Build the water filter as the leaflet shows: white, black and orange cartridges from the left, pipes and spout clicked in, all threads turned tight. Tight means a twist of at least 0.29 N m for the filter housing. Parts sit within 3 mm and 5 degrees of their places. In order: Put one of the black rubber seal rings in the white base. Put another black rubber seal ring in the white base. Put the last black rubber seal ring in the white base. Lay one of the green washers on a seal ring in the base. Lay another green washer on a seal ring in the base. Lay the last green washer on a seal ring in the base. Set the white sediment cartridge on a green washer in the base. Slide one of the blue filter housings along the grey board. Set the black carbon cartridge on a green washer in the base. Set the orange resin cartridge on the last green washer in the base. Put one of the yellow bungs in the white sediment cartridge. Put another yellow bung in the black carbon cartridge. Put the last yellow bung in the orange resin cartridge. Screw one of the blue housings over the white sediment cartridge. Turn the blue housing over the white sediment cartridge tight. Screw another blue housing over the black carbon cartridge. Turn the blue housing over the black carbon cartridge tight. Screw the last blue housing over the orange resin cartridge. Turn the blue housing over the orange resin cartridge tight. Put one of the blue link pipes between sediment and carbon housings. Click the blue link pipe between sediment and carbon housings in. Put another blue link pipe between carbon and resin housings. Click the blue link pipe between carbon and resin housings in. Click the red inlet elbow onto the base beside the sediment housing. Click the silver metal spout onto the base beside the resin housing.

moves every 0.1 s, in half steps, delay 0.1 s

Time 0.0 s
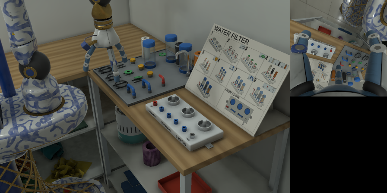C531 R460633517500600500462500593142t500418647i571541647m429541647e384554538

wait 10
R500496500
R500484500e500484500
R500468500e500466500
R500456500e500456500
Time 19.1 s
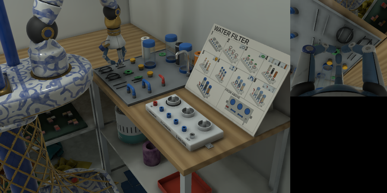C531 R457676614500600500457500590016t500484633i514508632m486508633e435540587

R490510509
R497502503
hold
hold
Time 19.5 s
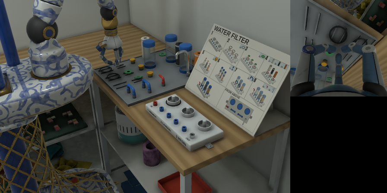C531 R454678617500600500457500590016t500484633i514508632m486508633e434541590

hold
R500520500
R500540500
R500548500
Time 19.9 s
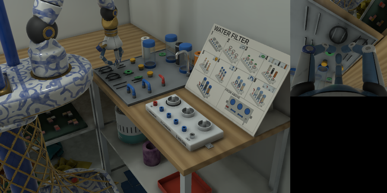C531 R454679616500600500457500590016t500484633i514508632m486508633e435542591

R501544499
R500534497
R500524500
R500518500
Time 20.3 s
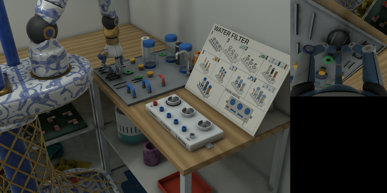C531 R454689616500600500457500590016t500484633i514508632m486508633e440549597

R500514500
R500510500
hold
hold
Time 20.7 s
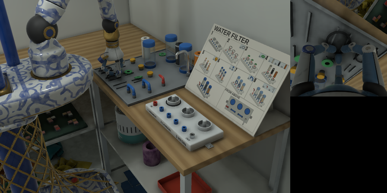C531 R454692617500600500457500590016t500484633i514508632m486508633e442551600

Rt500503500i497499500m503498500
Rt500505500i496498500m505497500
Ri496498500m501500500
R499500499t500505500i496498500
Rt500505500i496498500
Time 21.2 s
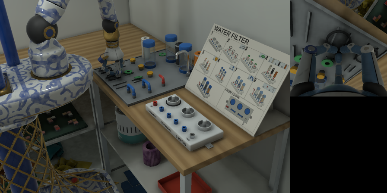C531 R455692617500600500457500590009t500489633i511506633m488507633e442551600

Rt500505500i496498500
Rt500505500i496498500
Ri495497500
R500498500t500502498i497498498m504497498
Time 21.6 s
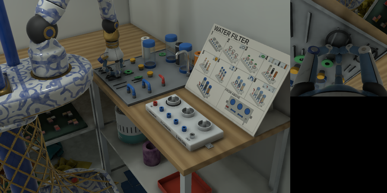C531 R454692616500600500457500590004t500494633i508505633m487508633e442551600

R500490500t500504496i494496495m507496496
R503482497
R509480489
R521480478
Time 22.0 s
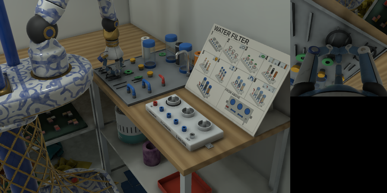C531 R454690616500600500457500590002t500494633i507504633m489507632e441550598

R539476457501500499500
R556472436
R565470426e522482426
R569470422e518484425
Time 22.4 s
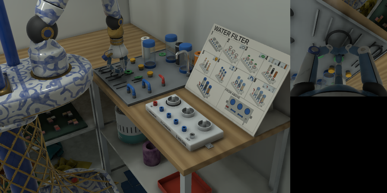C531 R462685607501600501457500590002t500494633i507504633m489507632e444546588

R571470420501500499500e515486424
R571470420
R571472420501500499500
R571474420
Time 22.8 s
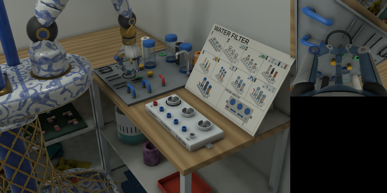C531 R477678590501600502457499590002t500494633i506504633m489507632e447542571

R571476420
R571480420501500499500
R571486417
R573492416500500497500
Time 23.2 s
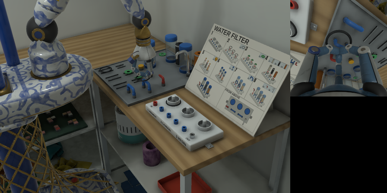C531 R492673573501600503457498590002t500494633i506504633m489507632e450543557

R572498419
R572502419500500497500
R573504416
R573506416
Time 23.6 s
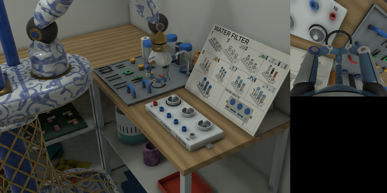C531 R508672555502600503456498590002t500494633i506504633m489507632e455548545

R571508417501500499500
R571508420
R565508426502502496500e526544469
R554510438
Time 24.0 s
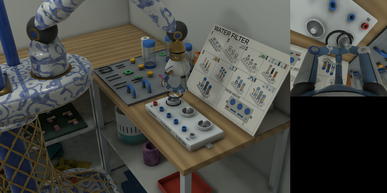C531 R523674537501600504456497590002t500494633i506504633m489507632e461558535

R536514457
R523514474
R509508489
R503502497
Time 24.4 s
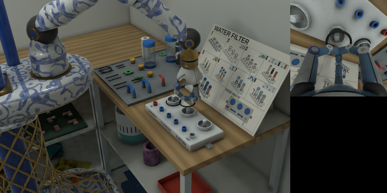C531 R532676527502600505457497590002t500494633i506504633m489507632e466566531

hold
hold
hold
hold
R500512500506500497500
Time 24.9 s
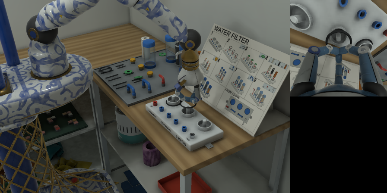C531 R532677527503600505457497590002t500494633i506504633m489507632e466566531

R500524497512500495500
R500526497512500495500
R500522497507498496500
R499520501
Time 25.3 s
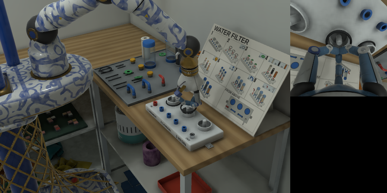C531 R533681527506599511456493590002t500494633i506504633m489507632e466569527

R499518501501500499500
R500510500
hold
Rt500503498i496497497m504497498
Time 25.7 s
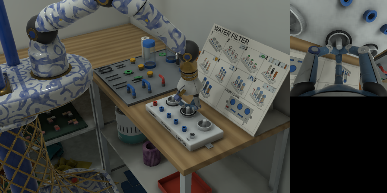C531 R532684527506599512456492589002t500494633i506504633m489507633e466571525

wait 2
Rt500500499i499499498m502498498
Rt500494500i504502499m499500499
Rt500490500i507504500m497501500
Rt500490500i507504500m497502500
hold
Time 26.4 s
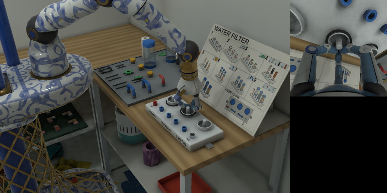C531 R532684527507599512456492589010t500488632i511506632m488507632e466571525

Rt500496500
Rt500497501
R500498500
R500484500
R500468500t500500501
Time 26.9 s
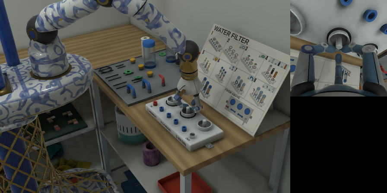C531 R532684527507599512456492589017t500483632i514508633m486508632e466571525

R500464500t500502500
R500470500
R500482500
hold
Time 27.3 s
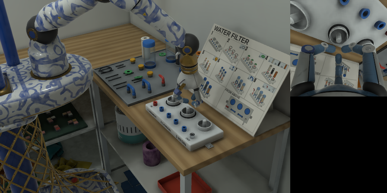C531 R532677527507599512456492589017t500483633i514508633m486508632e464567526

hold
hold
hold
R482500522500504503500
R462498545500506503500
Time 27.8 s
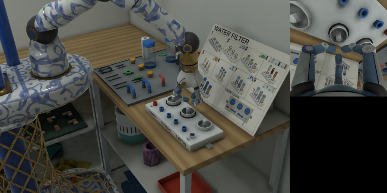C531 R532677527506599512456492590016t500484633i514508633m486508632e464566526

R447496567499508501500
R436498579497512503500
R430498587498512504500
R429496588498512504500
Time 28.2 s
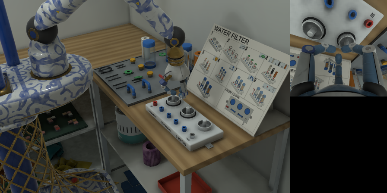C531 R520677542506599510464493593016t500484633i514508633m486508632e460558533

R429496585498512504500
R432498586498512504500
R430498587498512504500
R430498587497512505500
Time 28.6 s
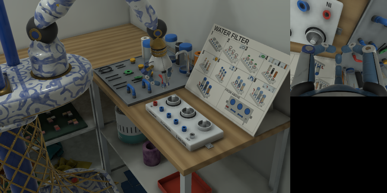C531 R505676561505600508472493596016t500484633i514508633m486508632e456549545

R429498585497512505500
R430498584498512504500
R432498586498512504500
R430498587498512504500
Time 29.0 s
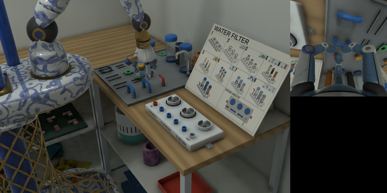C531 R490676579504600506482495598016t500484633i514508633m486508632e451544560

R430498587497512503500
R429498585497512503500
R429498585498512504500
R430498584498512504500
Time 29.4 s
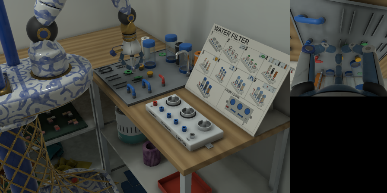C531 R475675598503600504491497600016t500484633i514508633m486508632e444541575

R430498584497512503500
R430498587497512503500
R432498586497512503500
R432500583499512501500
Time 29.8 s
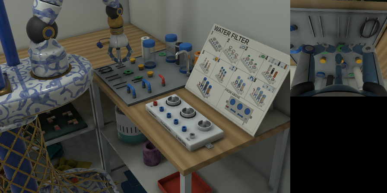C531 R460675616501600501501499600016t500484633i514508633m486508632e434540588

R436504576499512501500
R447508567500512503500
R463512546
R479514524
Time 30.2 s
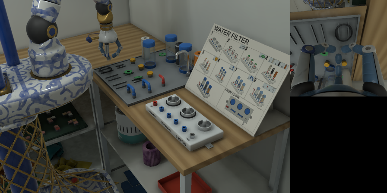C531 R447676632500600500509500600016t500484633i514508633m486508632e426542599

R491508511
hold
hold
hold
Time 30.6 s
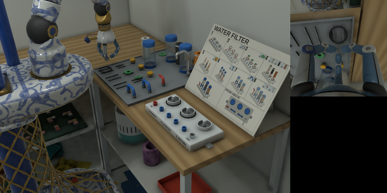C531 R445678634500600500509500600016t500484633i514508633m486508632e425544602

hold
R500520500
R500540500
R500548500
R500544500500500500500
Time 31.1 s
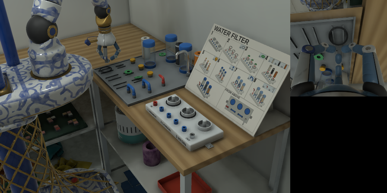C531 R446682634500600500509500600016t500484633i514508633m486508632e427546605

R499532499
R500522500
R500518500
R500516500
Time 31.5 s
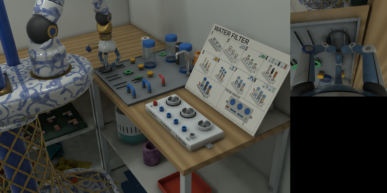C531 R445690634500600500509500600016t500484633i514508633m486508632e430551609

R500510500
R500502500
hold
hold
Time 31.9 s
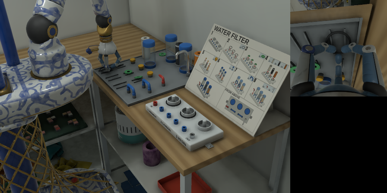C531 R445692634500600500509500600016t500484632i514508632m486508632e431553610

Rt500505500i496498500m504498500
hold
Rm500501500
Rt500504500i496497500m498501500
Rt500504500i496497500
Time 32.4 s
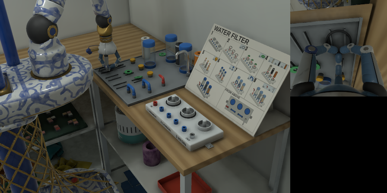C531 R446692634500600500509500600009t500489632i510506632m488507632e431553610

Rt500504500i496497500
Rt500505500i496498500
Rt500500499i499500499m501499499
Rt500503498i496498497m505497498
Rt500503499i496498499m504498500
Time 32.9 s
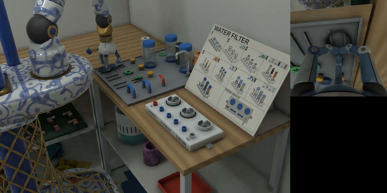C531 R445692634500600500509500600005t500493633i507504633m486508632e431553611

Rm504498501
Rt500500499i499499499m501500500
Rt500502497i496497496m503499497
Ri496497495m503498496
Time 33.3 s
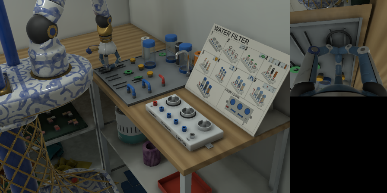C531 R445692634500600500509500600002t500493633i506504633m488506633e431553610

R500496500t500504498i495496496m504498497
R501486499
R505480493
R512480484
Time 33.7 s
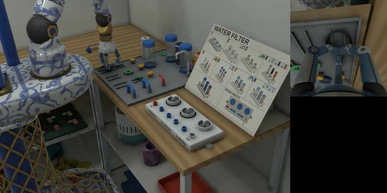C531 R446690634500600500509500600002t500494632i506504633m488507632e431552610

R527482465
R544480442t500502499i497497498m503498499
R559478425e528480448
R564478419e529480442
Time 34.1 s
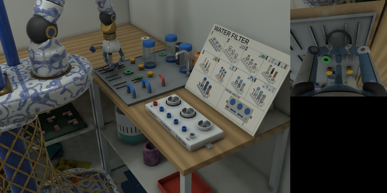C531 R453686624500600500509500600002t500494632i506504633m489507632e434548603

R565478417500500497500e532482437
R566478414e532482434
R566478414m503499498e528486435
R565478417t500503498i496497497
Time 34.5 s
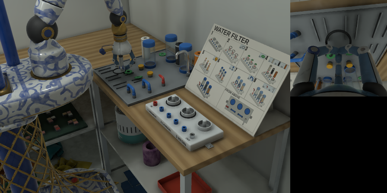C531 R467681606501600501509499600002t500493633i506504633m489506633e441544589

R565478417m503498498
R566478414500500497500
R567478416
R566480414i495497496m504498497
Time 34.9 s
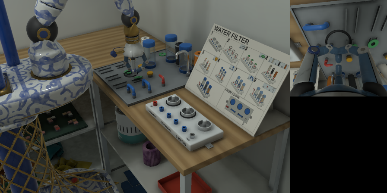C531 R481676588502600501509499600002t500493633i506504633m489506633e445542574

R567482416
R567486416t500504498
R567488413500500497500
R567492413
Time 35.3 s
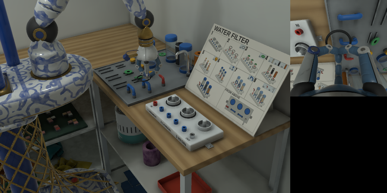C531 R495673570502600501509499600002t500494633i506504633m489507633e449543562

R566496414
R567500416
R566504414500502497500
R567504413
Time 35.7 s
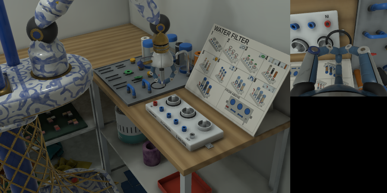C531 R510672551502600501509498600002t500494633i506504633m489507633e455547551

R567504413500500497500
R566504414
R566504414
R566504414e529550463
